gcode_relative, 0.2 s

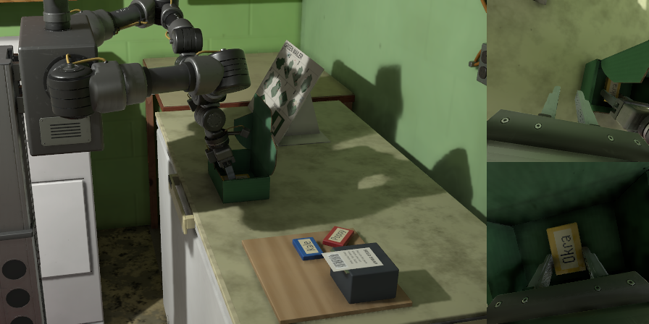R 514 14 24, 31 -1 -95, -3 -100 0, 54. L 506 193 123, 37 -14 -92, -4 -99 14, 30. Base. Camera 43 -1754 870, 25 88 -40, 96 -27 1

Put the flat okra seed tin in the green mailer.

T1 G91 G1 X-0.1 Y-0.1 Z-5.4 A0.0 B0.1 C0.0 S68.0
